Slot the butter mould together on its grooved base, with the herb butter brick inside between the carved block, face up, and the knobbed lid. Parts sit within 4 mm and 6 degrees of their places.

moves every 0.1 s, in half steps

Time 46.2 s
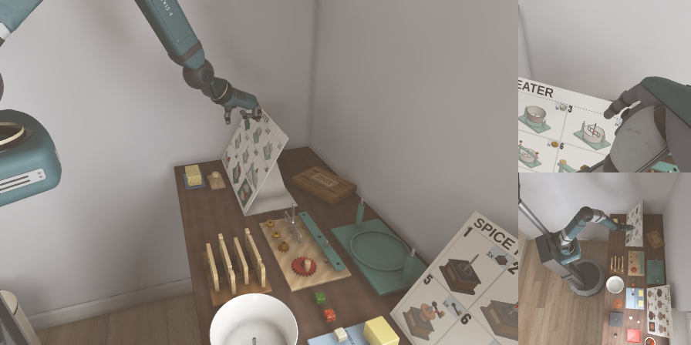C529 R487587488493586550599500514051t515502624i515592625m506544574e427470423

B469500508
B480500505
B491500503
hold
hold
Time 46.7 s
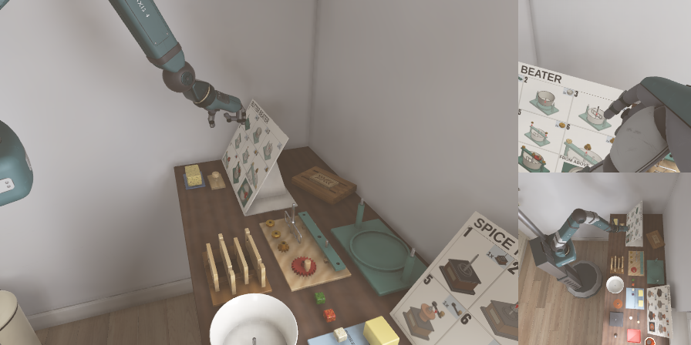C529 R478587484492586550599500516051t515502624i515592625m506544574e419470418

hold
hold
hold
hold
R483526520500494500500
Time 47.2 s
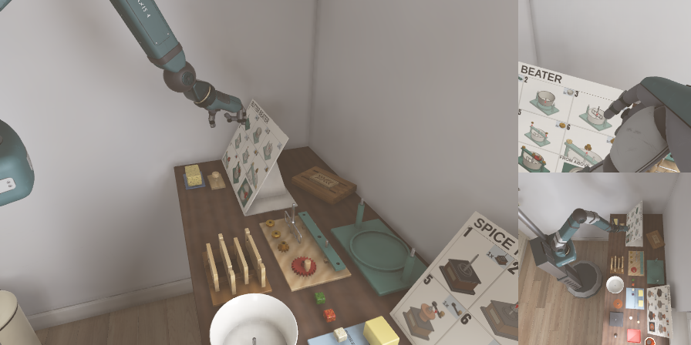C529 R478587484492587549599500516051t515502624i515592625m506544574e420470418

R463552541500490500500
R450572557500486500500
R448576562500484500500
R444578562500484500500
R442580563500484500500
